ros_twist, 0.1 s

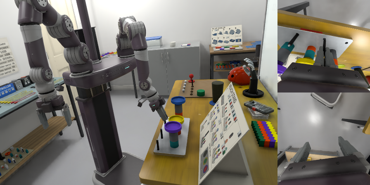R 174 -445 982, 0 -1 -100, 78 62 0, 94. L 414 28 821, 37 14 -92, -34 94 1, 9. Base. Camera 930 -759 1364, -61 70 -37, 78 61 -13

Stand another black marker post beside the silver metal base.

right_twist: {linear: {x: 0.000, y: 0.000, z: 0.000}, angular: {x: 0.00, y: 0.00, z: 0.00}}
right_gripper: {position: 0.094}
left_twist: {linear: {x: 0.003, y: 0.004, z: -0.046}, angular: {x: 0.00, y: 0.00, z: 0.00}}
left_gripper: {position: 0.000}
cmd_vel: {linear: {x: 0.000, y: 0.000}, angular: {z: 0.00}}
